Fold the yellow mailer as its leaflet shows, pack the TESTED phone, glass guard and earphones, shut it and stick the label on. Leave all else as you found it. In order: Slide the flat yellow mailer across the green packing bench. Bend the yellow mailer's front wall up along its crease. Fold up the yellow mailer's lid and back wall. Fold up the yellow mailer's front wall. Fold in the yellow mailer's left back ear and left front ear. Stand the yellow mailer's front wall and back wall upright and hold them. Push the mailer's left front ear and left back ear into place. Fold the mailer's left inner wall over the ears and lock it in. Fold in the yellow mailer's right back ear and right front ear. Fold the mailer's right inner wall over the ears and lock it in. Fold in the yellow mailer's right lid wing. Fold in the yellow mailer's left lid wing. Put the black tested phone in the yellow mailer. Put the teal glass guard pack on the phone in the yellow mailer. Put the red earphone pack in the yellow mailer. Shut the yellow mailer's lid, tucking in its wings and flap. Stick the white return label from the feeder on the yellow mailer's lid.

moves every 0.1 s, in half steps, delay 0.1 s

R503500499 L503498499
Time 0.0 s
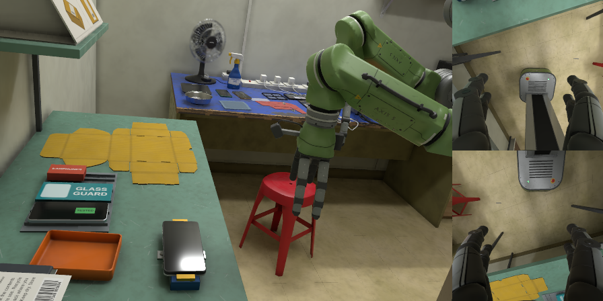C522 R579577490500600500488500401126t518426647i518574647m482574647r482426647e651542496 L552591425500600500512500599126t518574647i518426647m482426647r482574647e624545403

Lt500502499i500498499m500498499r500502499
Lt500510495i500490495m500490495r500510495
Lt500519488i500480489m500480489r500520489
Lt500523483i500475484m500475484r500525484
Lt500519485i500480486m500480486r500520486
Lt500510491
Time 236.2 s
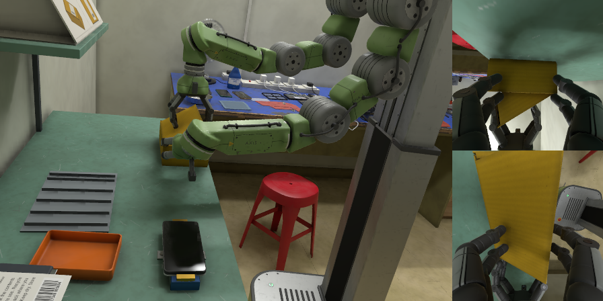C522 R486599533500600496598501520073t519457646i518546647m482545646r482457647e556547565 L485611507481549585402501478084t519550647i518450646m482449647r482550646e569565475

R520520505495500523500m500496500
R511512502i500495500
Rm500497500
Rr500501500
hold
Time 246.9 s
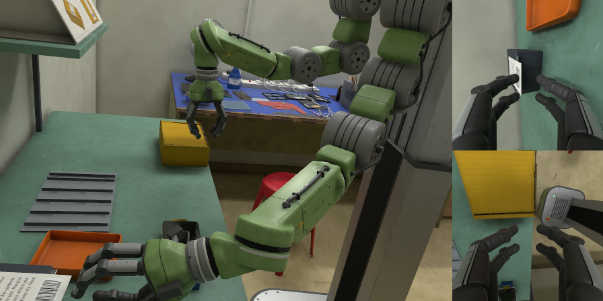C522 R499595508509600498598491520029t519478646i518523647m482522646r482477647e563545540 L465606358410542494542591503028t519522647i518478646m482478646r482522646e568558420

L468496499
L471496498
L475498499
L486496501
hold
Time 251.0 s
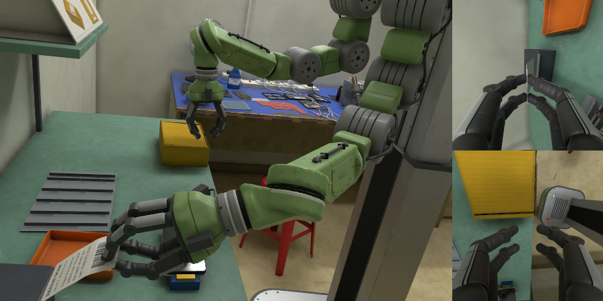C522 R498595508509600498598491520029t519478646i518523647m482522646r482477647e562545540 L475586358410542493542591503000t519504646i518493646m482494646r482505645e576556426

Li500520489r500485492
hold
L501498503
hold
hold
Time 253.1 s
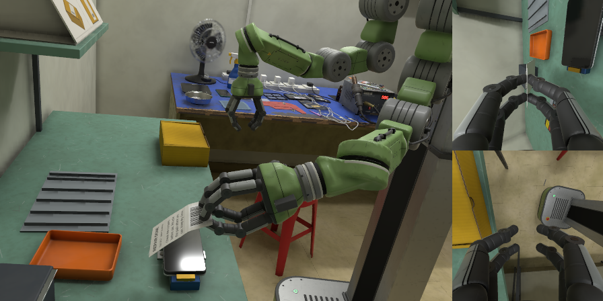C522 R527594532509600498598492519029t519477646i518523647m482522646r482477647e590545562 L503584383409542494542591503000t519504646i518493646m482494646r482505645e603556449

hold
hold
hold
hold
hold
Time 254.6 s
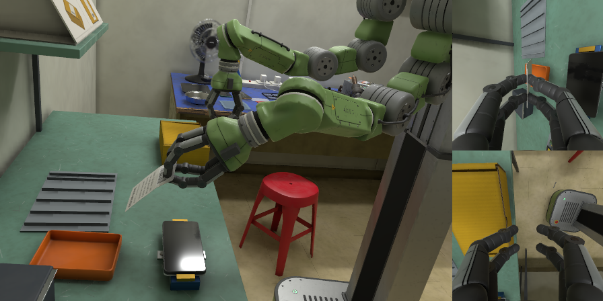C522 R508594542501600495598500519029t519477646i518523647m482522646r482477647e580546566 L484579415423564507564577508000t519504646i518493646m482494646r482505645e593548458

R448494538496502510500 L466476613501502479500
R449494537496502510500 L469478615498500480500
R449494537497500508500 L474482618497500482500
R449494537497500508500 L477486617495498485500
R449494537496500510500 L481490618493496489500
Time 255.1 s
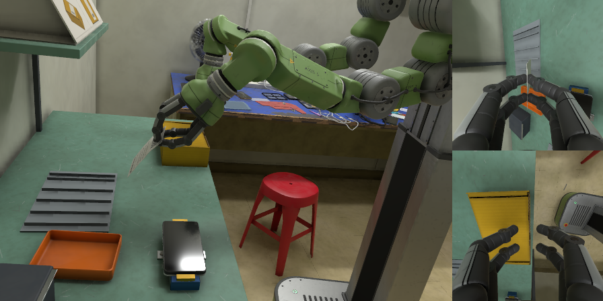C522 R495593551495600492598506518029t519477646i518523647m482522646r482477647e573544568 L476574442435575506576565507000t519504646i518493646m482494646r482506645e588544465

R450496535496500510500 L486494618492496490500
R449494537496500510500 L492498620491494492500
R449494537498500511500 L495502622490494496500
R449494537498500511500 L498508621489494503500
R450494535496502510500 L504512620490492505500
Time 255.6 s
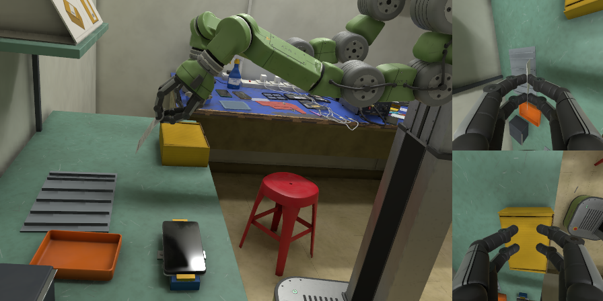C522 R478592561487599489597515518029t519477646i518523647m482522646r482477647e563540573 L472574477441581496580559506000t519504646i518493646m482494646r482506645e585542480

R450494535497502508500 L507514617492492509500
R450494535497500508500 L512518618493494512500
R448494534496500510500 L517522617495494516500
R452494532496500510500 L521522614496494518500
R472496518 L527522613498496522500
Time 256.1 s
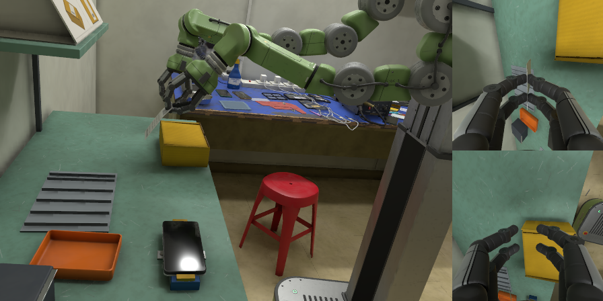C522 R465591570481597486596521517029t519477646i518523647m482522646r482477647e555534578 L474578505435574486574567506000t519504646i518493646m482494646r482506645e588545490

R494496506 L529520612500496523500
L535520606501498524500
L537518600504500524500
R504498498 L533514584505500522500
L527510563504500517500
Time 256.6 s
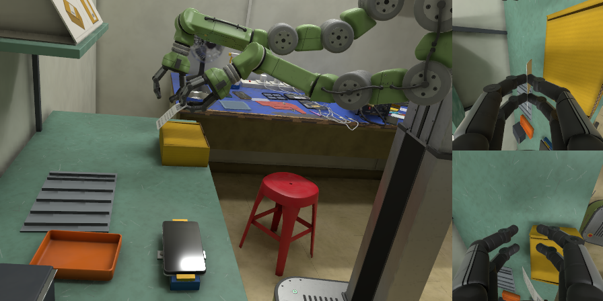C522 R461590572479597485596524517029t519477646i518523647m482522646r482477647e552532579 L482584537420558484557582509000t519504646i518493646m482494646r482506645e594551501

L518506535504500509500
hold
L501500498
hold
L502498497
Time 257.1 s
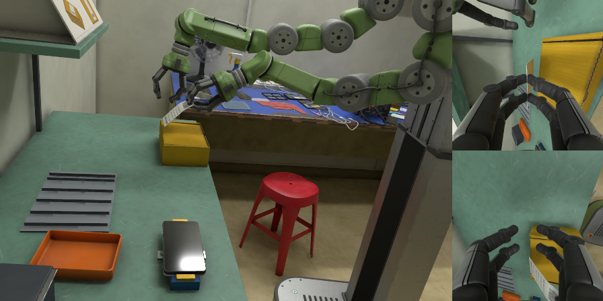C522 R461591572479597485596524517029t519477646i518523647m482522646r482477647e552532579 L485585544417553484552585510000t519504646i518493646m482494646r482506645e595552502

hold
hold
L502500497
R502496497
hold
L502498497
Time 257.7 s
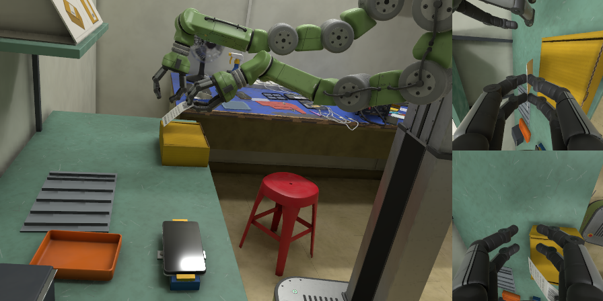C522 R461590572479597485596524517029t519477646i518523647m482522646r482477647e552532579 L485585543417553484552585510000t519504646i518493646m482494646r482506645e595552502

R504498498
hold
L504508500
L507524504
L507530507497500501500
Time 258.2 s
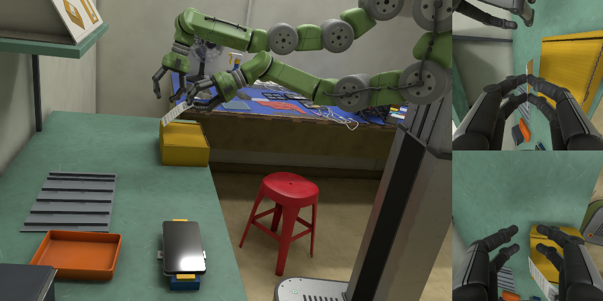C522 R461590572479597485596524517029t519477646i518523647m482522646r482477647e552532579 L485586543417553484552585510000t519504646i518493646m482494646r482506645e596552502

L507526504
R505502484 L507522500500500500500i500522488
R507508455 L510520499
R510512431 L514520499
R510512424 L514520499
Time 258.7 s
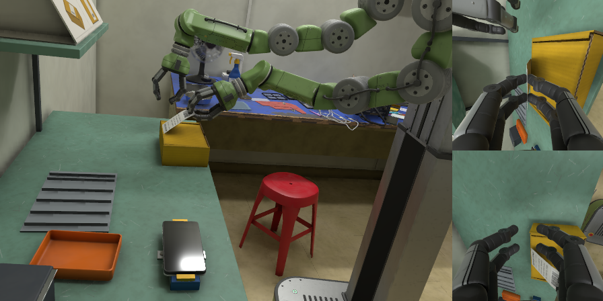C522 R462592566479597485596524517029t519477646i518523647m482522646r482477647e553533575 L487594545417553484552585509000t519504646i518493646m482494646r482506645e596555502

R509514425 L514522499
R507514427 L515528502
R510518431501502503500 L515530502
R510522438 L512524500
R510530450 L508518498
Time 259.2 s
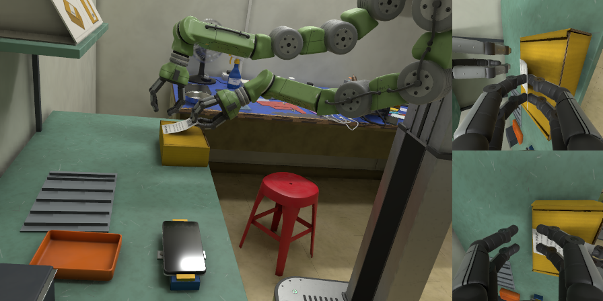C522 R463597547478596486596525517029t519477646i518523647m482522646r482477647e554535566 L490601545417553484552585510000t519504646i518493646m482494646r482506645e598557502

R508534468 L506508499
R508536484
R508534491
R505524496
hold
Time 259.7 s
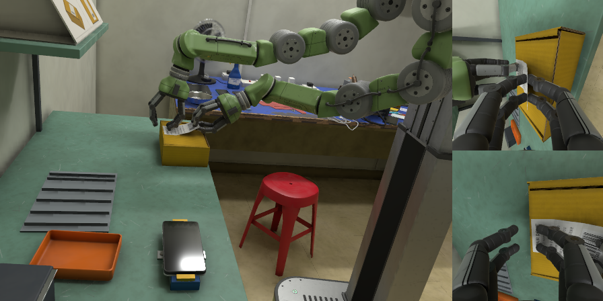C522 R464604541477596486595525517027t519477646i518521645m482522646r482477647e554536563 L491602545417553484552585510000t519504646i518493646m482494646r482506645e598557502

R504516498
Ri500505503
Ri500506504
hold
Ri500507504
Ri500508505 Lt500493497i500512495m500510495r500493497
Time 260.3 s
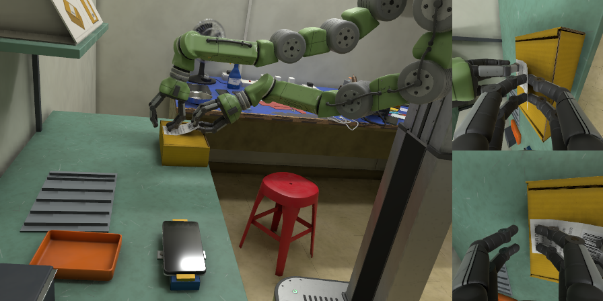C522 R465604541477597487595525517026t519477647i518520644m482522646r482477647e554535563 L491602545417553484552585510000t519504646i518493646m482494646r482506645e598557502

Lt500501500i500501500m500501500r500499500
Ri500509505 Li500499500m500499500r500501500
Ri500509505 Lt500501500i500498500m500499500r500502500
Ri500510505 Lt500501499i500497499m500498499r500502499
Ri500511505 Lt500502500i500497500m500497500r500503500
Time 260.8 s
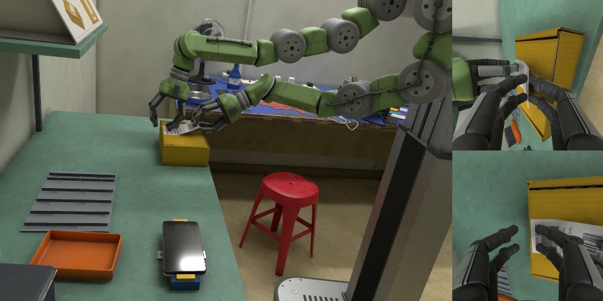C522 R464604541477596487595525517027t519477647i518520646m482522646r482477647e554535563 L491602545417553484552585510000t519506647i518492647m482493647r482507646e598557502

Lt500510499i500492500m500491500r500510500
Ri500512504 Lt500514499i500492500m500491500r500514500
Ri500512504 Lt500513498m500492500r500514500
Lt500508498r500511500
Ri500512504 L504500500t500504499r500509501
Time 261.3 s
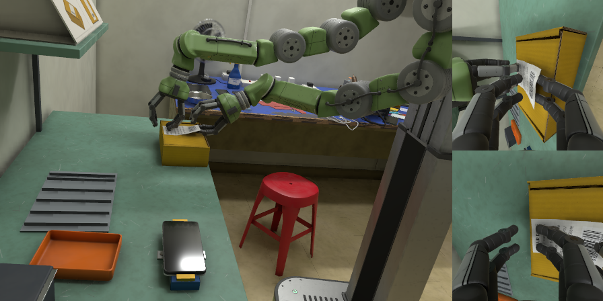C522 R464604541477597487595525517028t519477647i518522646m482522646r482477647e554535563 L490602545417553484552585510023t518522646i518483646m482483646r482520645e597557502

Ri500512504 Lt500497499i500506498m500506498r500498500
Ri500513504 Lt500489498i500514495m500514495r500488497
Lt500484496i500520492m500520492r500480493
hold
Ri500514504 Lt500493498i500509497m500509497r500489496
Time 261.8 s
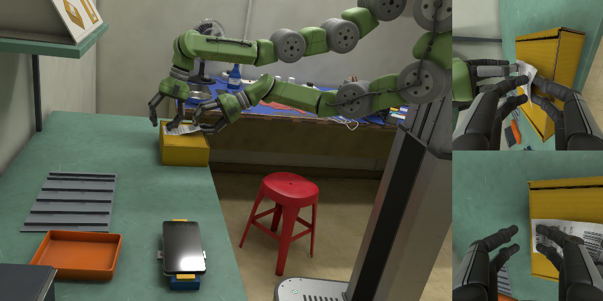C522 R464604541477596487595525517028t519477647i518522646m482522646r482477647e554535563 L491602545417553484552585510000t518512644i518496641m482496641r482510643e597557502

Lt500498500i500502501m500503500r500496499
Lt500501501i500498502m500499502r500499501
L504498500t500502501i500496502m500497502r500501501
R507520500497500498500i500515504 L509498501500502500500t500503501i500495502m500496502r500503501
L513500501500504500500t500501501i500497502m500497502r500501501
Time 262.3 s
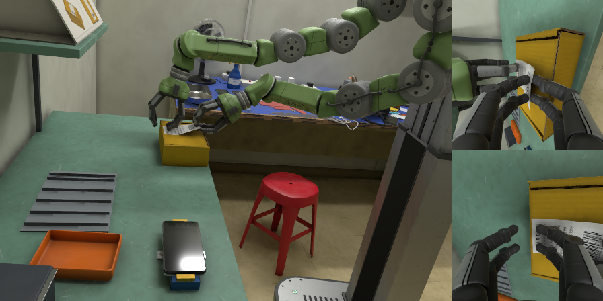C522 R464604541477596487595525517028t519477647i518522646m482522646r482477647e554535563 L491602545417553484552585509003t519514645i518494643m482494644r482511645e598557502

L518498502500506500500i500497502m500497502r500501501
R508520498 L522496502500506500500t500499500r500501500
Ri500514504 L524498503500506500500
Ri500512504 L521498504500506500500t500498500r500500499
Ri500510504 L521498504t500498499
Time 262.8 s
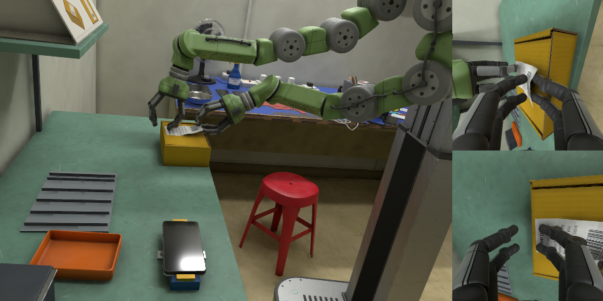C522 R464604540478597487596524517032t519477647i518526647m482522646r482477647e553534563 L495602546416552488552585507007t518514647i518492645m482492645r482514646e602558499

Ri500510504 L520498503501506498500t500501500i500493501m500493501r500502500
L522500502501512498500t500505500i500490501m500490501r500505500
L522498502500514500500r500505501
L521498501500514500500t500503500
L515498502500510500500
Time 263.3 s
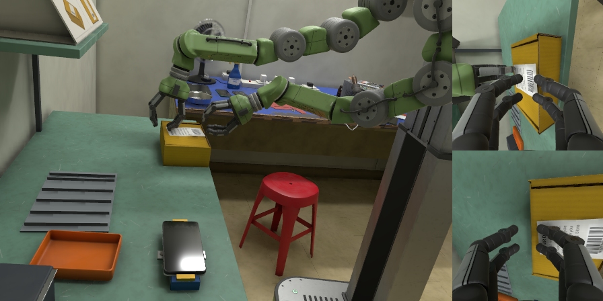C522 R464604540478597487596524517030t519477647i518523647m482522646r482477647e553534563 L501601547415553497553585502020t518518647i518483646m482482646r482518647e607560494

hold
hold
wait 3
L497502501
hold
hold
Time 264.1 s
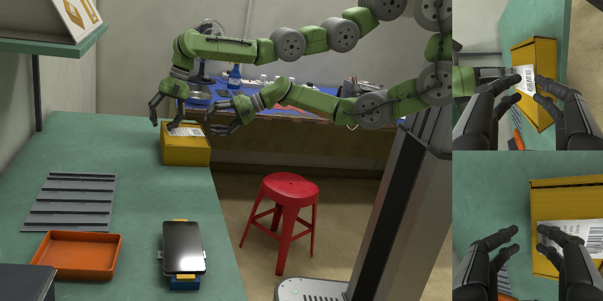C522 R464604540478597487596524517030t519477647i518523647m482522646r482477647e553534563 L501602547415553498553585501020t518518647i518482646m482482646r482518647e608560493

hold
R507520500502500501500 L512490465499500497500
R510516499506500501500 L525478429500498496500
R512514496511500502500 L521474409501496491500
R513510494509500501500 L509474405501492487500
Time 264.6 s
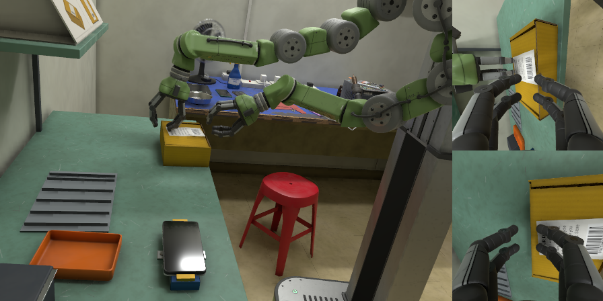C522 R465604540476597492595525518028t519477647i518522647m482522646r482477647e554535561 L505598535417556497556583502020t518518647i518482646m482482646r482518647e614559485

R518510497504500500500 L502476405501490487500
R521510504 L501478407502490485500
R526510507i500514502 L501478407501490484500
R526510507i500514502 L503478408501490484500
R525510506 L501478407501490484500
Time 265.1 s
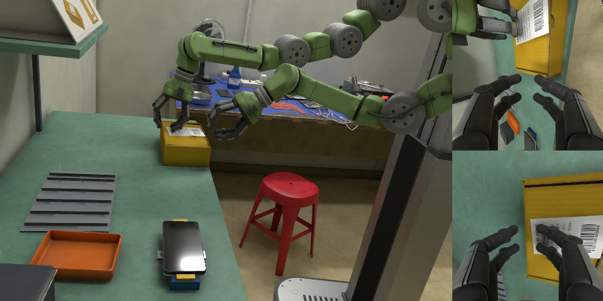C522 R469604540476597494595525519029t519477647i518523648m482522646r482477647e559540561 L505593509427568492567574508020t518518647i518482646m482482646r482518647e620555479

R525510506 L499478406501488484500
R525512506i500513501 L499478406501488484500
R522510506e510514504 L501482414499490486500e493478500
R517510506e511516505 L500488446501494491500
hold
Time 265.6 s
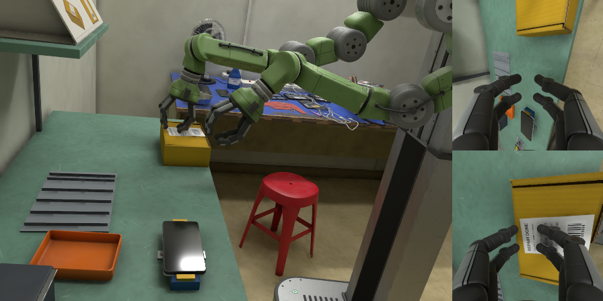C522 R473604541476597494595525518031t519477647i518524647m482522646r482477647e563544562 L505588487437576488575564515020t518518647i518482646m482482646r482518647e620551479

hold
L502498501
R508508503i500512503
R520508505
R534510509
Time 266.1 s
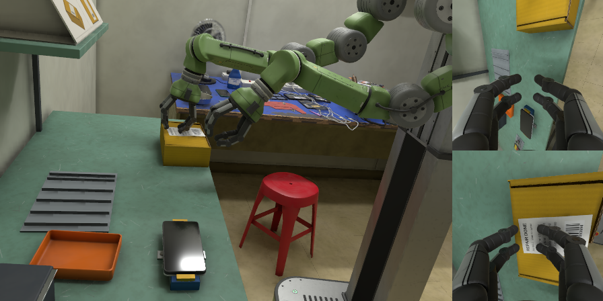C522 R473604541476597494595525518030t519477647i518524646m482522646r482477647e563545562 L505588487437577488575564515020t518518647i518482646m482482646r482518647e619551479

R542510512i500512503
R544512513
R541512514
R539510513
R541512514
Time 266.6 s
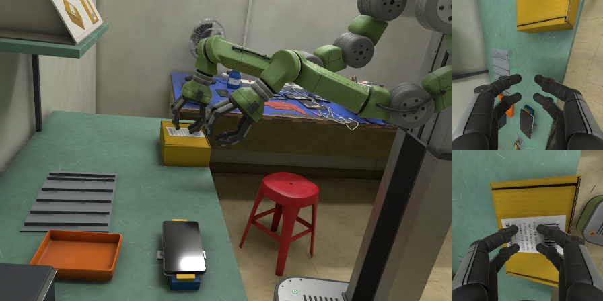C522 R483605543476597494595525518029t519477647i518523646m482522646r482477647e573552565 L505588487437577487575564515020t518518647i518482646m482482646r482518647e619551479

R538512511
R528512508
R514506504i500514503
R507482504
R505460503
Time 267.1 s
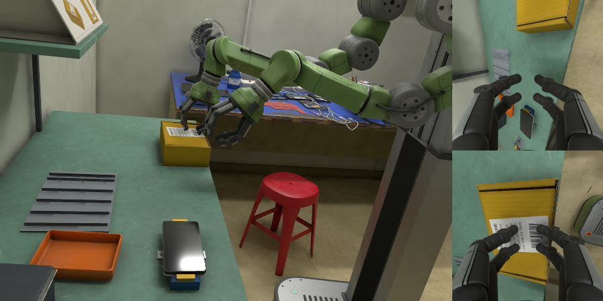C522 R488605545476597494595525518031t519477647i518525647m482522646r482477647e578554566 L505588487437577487575564515020t518518647i518482646m482482646r482518647e619551479

R503462502i500502500 L502498501
Ri500491498
Ri500489498
Ri500491498
hold
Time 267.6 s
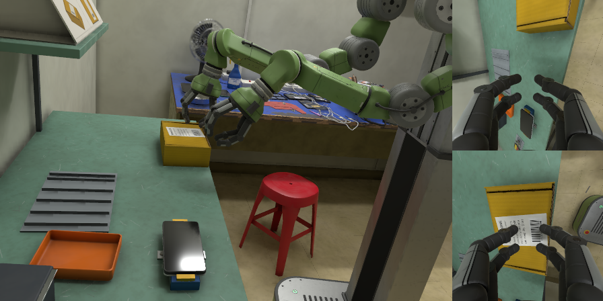C522 R488599545476597494595524518032t519477647i518525647m482522646r482477647e577553566 L505588487437577487575564515020t518518647i518482646m482482646r482518647e619551479

hold
R500498500
R499498502
hold
hold
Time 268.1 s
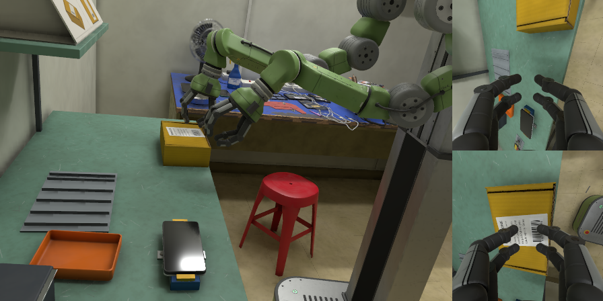C522 R488599545476597494595524518030t519477647i518523647m482522646r482477647e577552566 L505588487437577487575564515020t518518647i518482646m482482646r482518647e619551479

hold
R497468524491498499500t500494500i500505500m500506500r500494500 L504496498t500506500i500494500m500494500r500506500
R491440549485498498500t500488500i500511500m500512500r500489500 L506494494t500511500i500489500m500489500r500511500
R491442572487498499500t500484500i500516500m500517500r500484500 L509494494t500516500i500484500m500484500r500516500
R499464586t500482500i500518500m500519500r500482500 L509494494t500518500i500482500m500482500r500518500
R502476593498500499500t500482500i500519500m500519500r500481500 L510494492t500518500i500481500m500481500r500519500
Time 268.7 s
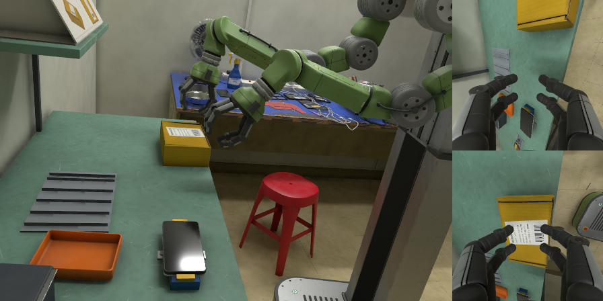C522 R486590556477596486595525518054t519464647i518535647m482535646r482466647e575549573 L506587486437577487575564515044t518531647i518470647m482470647r482530647e621551478

R502480593t500482500i500519500m500519500r500480500 L510494492t500518500i500480500m500481500r500520500
R502482593t500486500i500515500m500515500r500485500 L508494491t500518500i500480500m500480500r500520500
R503482591500500500500 L507494493t500513500
R503482594 L507494493
R503482586 L508494491
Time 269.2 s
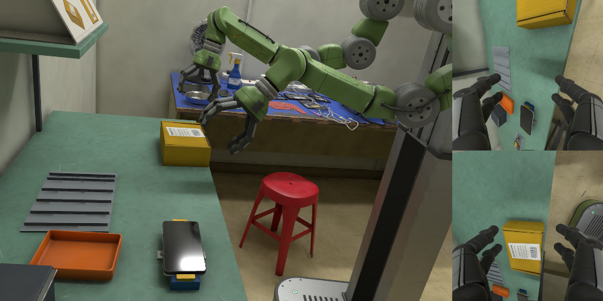C522 R486585581478596485595525517098t519443647i518557647m482557647r482443647e574547583 L508586484437577488575564515096t518556647i518444647m482444647r482556647e623550478

R504488554
hold
R502498501
hold
hold
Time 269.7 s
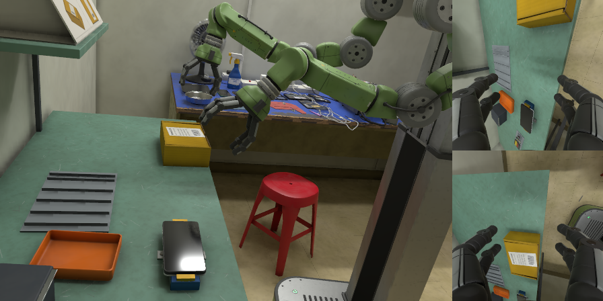C522 R487583591478596485595525517099t519442647i518557647m482558647r482443647e573546586 L508586483437577487575564515099t518558647i518443647m482442647r482557647e623550478

hold
L504498500
R504498498
hold
L503498499
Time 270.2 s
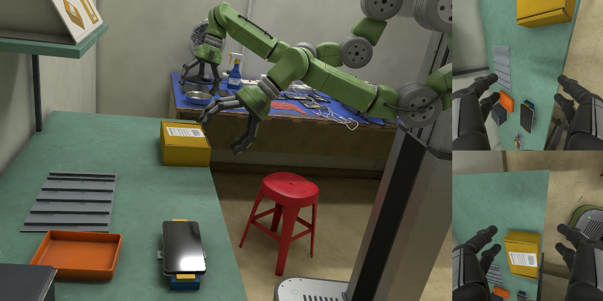C522 R487583590478596485595525517099t519442647i518557647m482558647r482443647e573546586 L509586483437577487575564515099t518558647i518443647m482442647r482557647e623550478

hold
hold
hold
hold
hold
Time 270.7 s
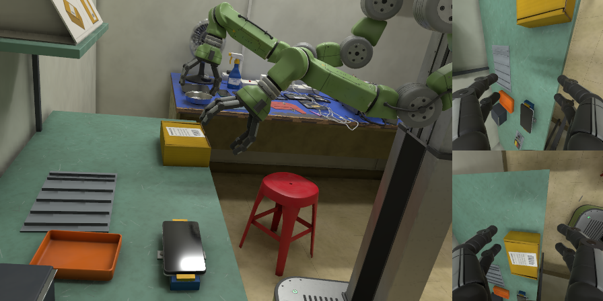C522 R487583590478596485595525517099t519442647i518557647m482558647r482443647e573546586 L509585483437577487575564515099t518558647i518443647m482442647r482557647e623550478

hold
hold
hold
hold
hold
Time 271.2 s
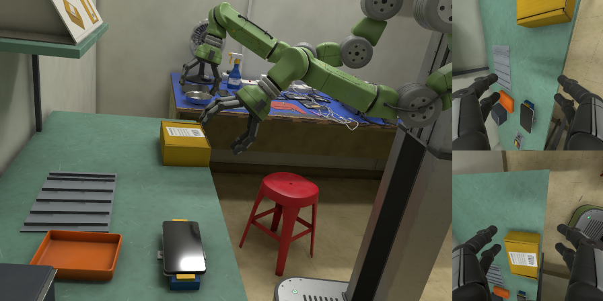C522 R487583590478596485595525517099t519442647i518557647m482558647r482443647e573546586 L509585483437577487575564515099t518558647i518443647m482442647r482557647e623550478

done
